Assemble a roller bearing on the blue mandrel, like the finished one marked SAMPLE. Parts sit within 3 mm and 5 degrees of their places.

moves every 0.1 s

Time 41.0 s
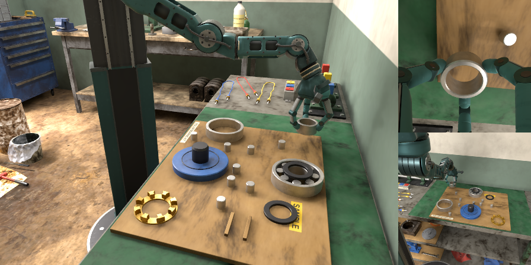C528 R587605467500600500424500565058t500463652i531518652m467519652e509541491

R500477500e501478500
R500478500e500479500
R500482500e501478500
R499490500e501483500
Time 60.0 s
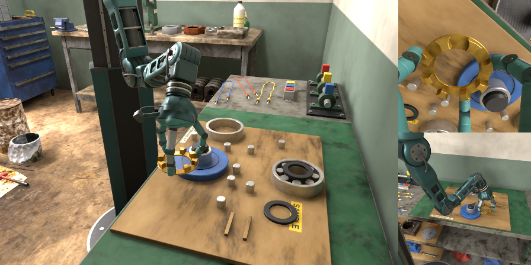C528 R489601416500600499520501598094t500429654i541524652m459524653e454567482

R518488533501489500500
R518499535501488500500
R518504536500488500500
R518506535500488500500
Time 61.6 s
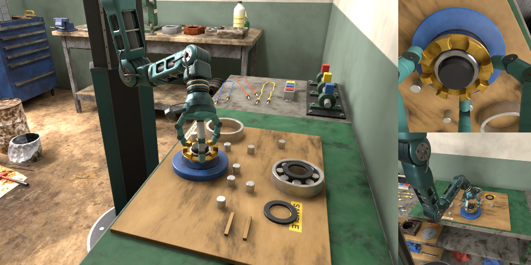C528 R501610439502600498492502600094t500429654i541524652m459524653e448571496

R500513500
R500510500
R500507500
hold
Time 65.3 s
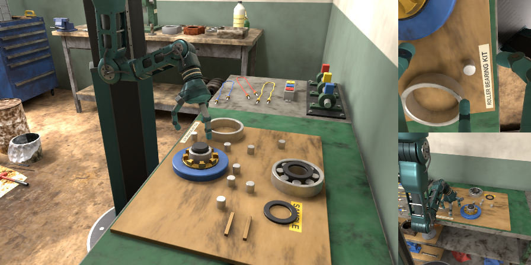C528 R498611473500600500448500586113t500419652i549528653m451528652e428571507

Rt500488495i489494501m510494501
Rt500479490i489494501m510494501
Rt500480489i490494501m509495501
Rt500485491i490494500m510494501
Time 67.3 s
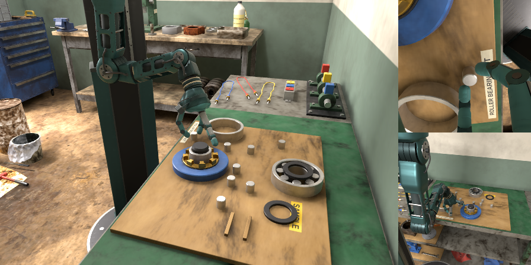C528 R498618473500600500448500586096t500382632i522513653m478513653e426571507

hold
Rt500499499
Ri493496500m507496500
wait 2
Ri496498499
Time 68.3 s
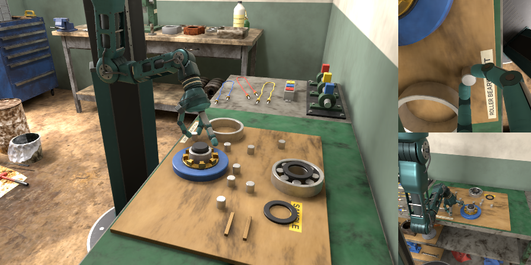C528 R497618473500600500448500586088t500381631i516510653m483510653e426571507

Ri489494495m511494494
Ri489493495m512493494
hold
hold
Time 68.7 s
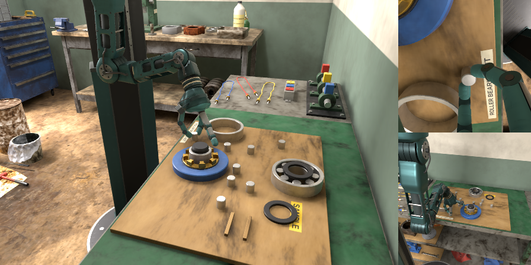C528 R498618473500600500448500586088t500381631i516509653m483510653e426571507

R500493499
R500484498
R500476491500503500500
R500472483500506500500
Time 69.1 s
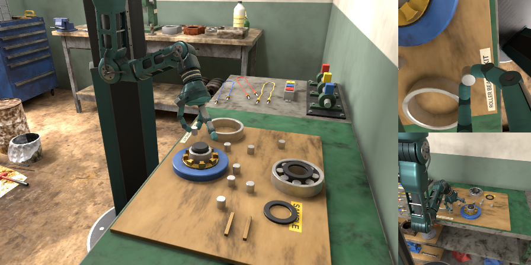C528 R497610471500600500451500587088t500381631i516509653m483510653e428571507

R500473477500508500500
R500477473500509500500
R500484466500511501500
R499490459500512501500
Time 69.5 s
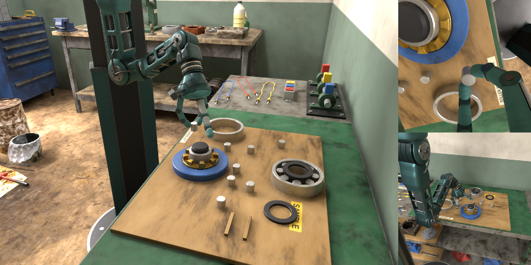C528 R497602458500600500465500594088t500381631i516509653m483510653e437572504

R499495460500511500500
R499499465499509500500
R500502474499507500500
R500502484499505500500
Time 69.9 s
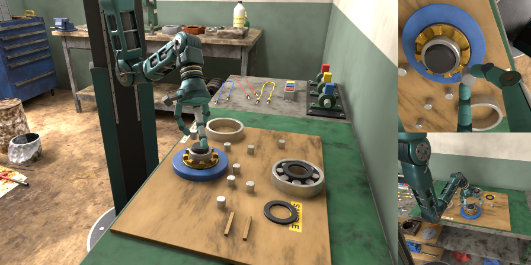C528 R497602444500600500477500597088t500381631i516509653m483510653e445571498

R500501493
hold
hold
R500504501
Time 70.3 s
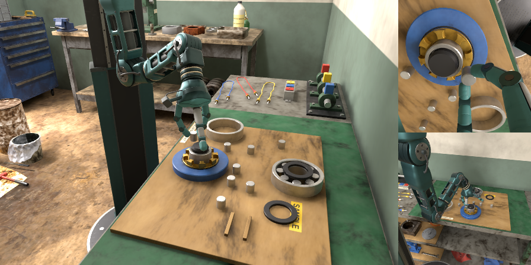C528 R497602443500600500478500598088t500381631i516509653m483510653e446571497

R500508501
R499511500
R499513500
R500514500
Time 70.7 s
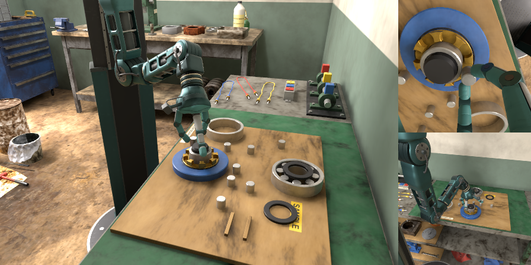C528 R497607443500600500478500598088t500381631i516509653m483510653e444571499

R500513501
R500510500
R500507500
hold
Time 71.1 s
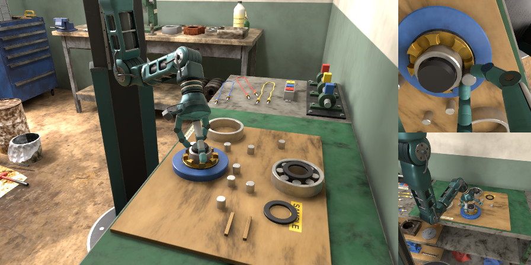C528 R497611443500600500478500598088t500381631i516509653m483510653e443572499

hold
hold
Ri506503500m494503500
Ri507504499m493504499
hold
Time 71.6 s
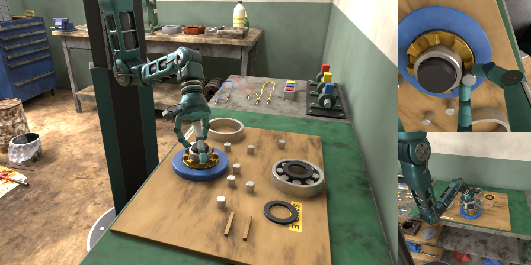C528 R497611443500600500478500598093t500381631i519511653m480511652e443572500

hold
Ri500500501m500500501
Ri498499500m502499501
hold
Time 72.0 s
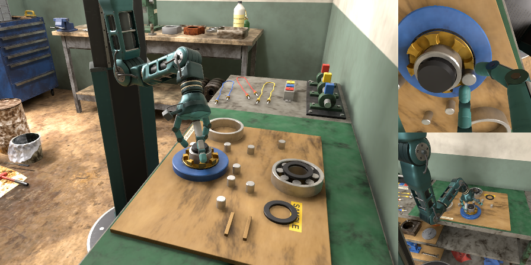C528 R497611443500600500478500598096t500381631i522512653m478513653e443572500

Rm502499500
hold
hold
R500493500
R501486500
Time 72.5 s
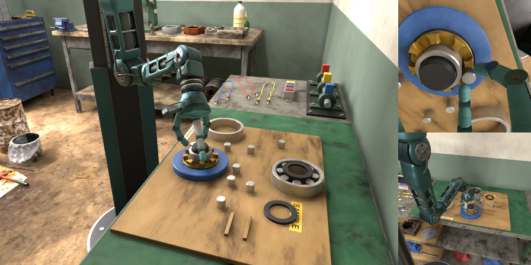C528 R497609443500600500478500598095t500381631i521512652m479512653e443572499

R508481501500502500500
R516482503501504500500
R529486504501508500500
R539493506500511501500
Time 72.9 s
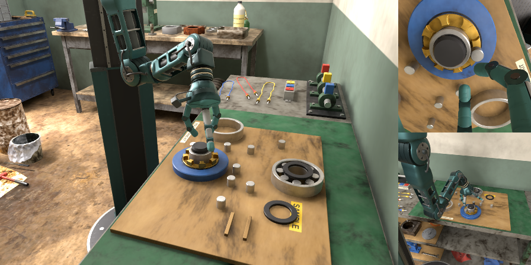C528 R506602444500600500487500599095t500381631i521512652m479512653e450570495

R546501507500513501500
R547507507500514500500
R547511507500515500500
R545513507500515500500
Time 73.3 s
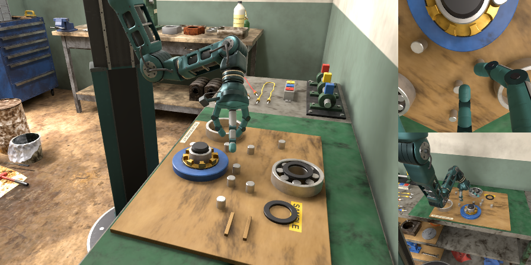C528 R526606447499600500508500600095t500381631i521512652m479512653e467565491

R540512506500514499500
R533511505500512499500
R524510504500509499500
R515507503500506500500
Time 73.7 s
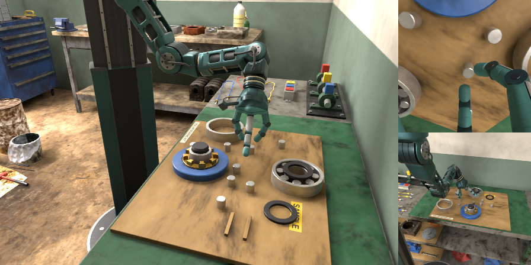C528 R539610449500600500524500597095t500381631i521512652m479512653e481558488

R507503501
hold
R499500500500500499500
hold
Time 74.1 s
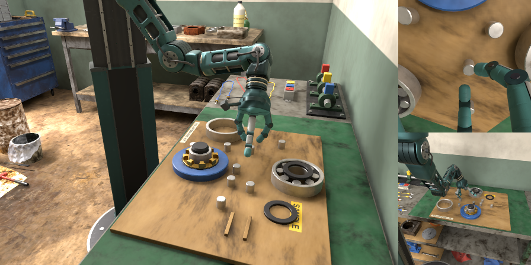C528 R540611449500600500526500597095t500381631i521512652m479512653e483557488

hold
R500505500
R499510500
R499513500
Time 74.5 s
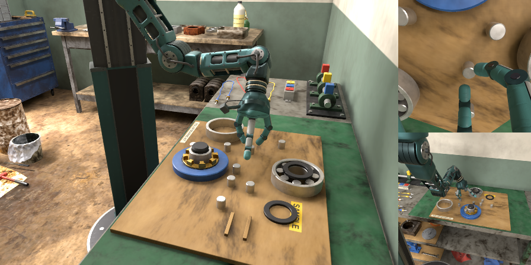C528 R540614450500600500526500597095t500381631i521512652m479512653e482557488

R500513500
R500510500
R500507500
hold
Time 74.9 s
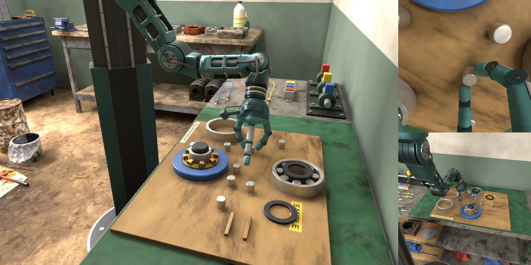C528 R540618449500600500526500597095t500381631i521512652m479512653e482557488

R500501500
hold
hold
Ri495497500m505497500
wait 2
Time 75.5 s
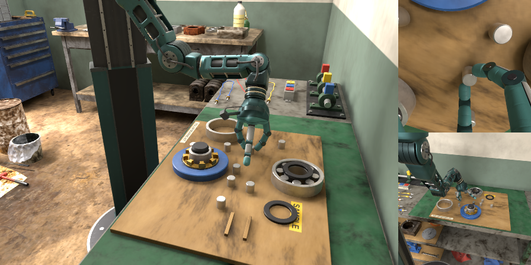C528 R540618449500600500526500597090t500381631i518510653m482510653e482557488

Ri496498500m505497499
Ri495497499m506496498
Ri493496498m508495497
Ri491495497m509495496
Ri490494496m510494496
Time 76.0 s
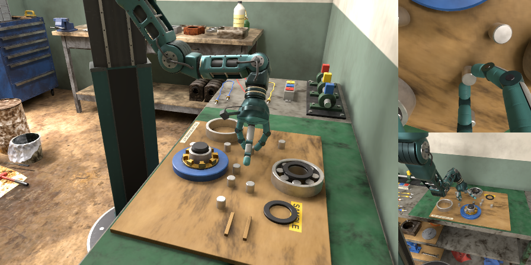C528 R540618450500600500526500597088t500381631i517510654m483510653e482557488

Ri489494494m511494495
hold
hold
R498493499
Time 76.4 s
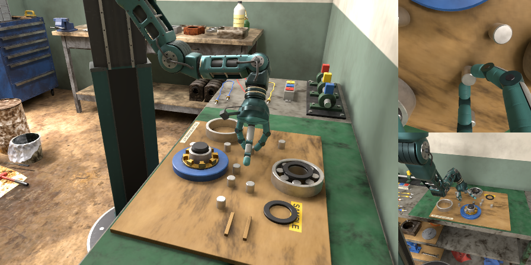C528 R540618449500600500525500597088t500381631i516509653m483510653e482557488

R494486499500501500500
R486479498500502500500
R476475496500503500500
R467474494500504500500
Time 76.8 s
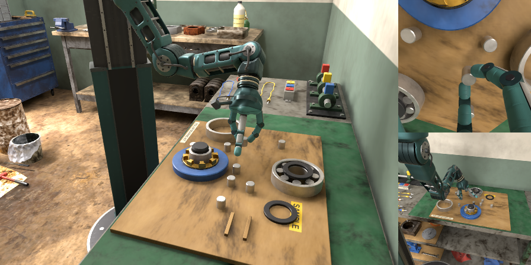C528 R533608448500600500529500596088t500381631i516509653m483510653e478560489

R462477494500504501500
R457483493500506501500
R455489492500507500500
R458494493500507500500
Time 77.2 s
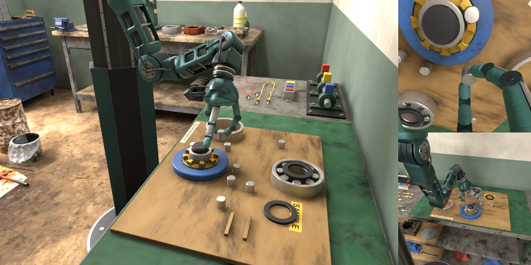C528 R514601445501600500537500593088t500381631i516509653m483510653e466565490

R464497494500506501500
R475500496500505501500
R485502497500503501500
R492502499500502501500
